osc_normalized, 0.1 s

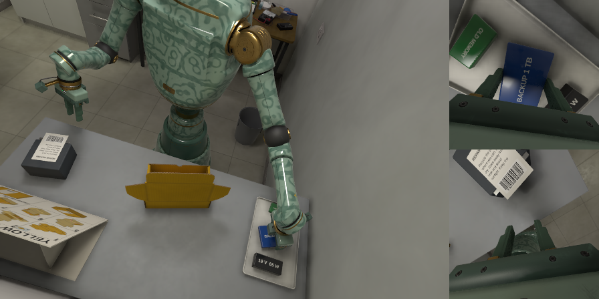R 438 -194 119, 25 6 -97, -3 -100 -7, 39. L 329 652 28, -11 13 -99, 78 63 0, 76. Base. Camera 731 485 901, -55 -17 -82, -54 82 19

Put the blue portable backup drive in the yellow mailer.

[0.000, 0.000, 0.000, 0.000, 0.000, 0.000, 0.30, -0.001, -0.001, 0.132, 0.000, 0.000, 0.000, -0.33, 0.000, 0.000, 0.000]
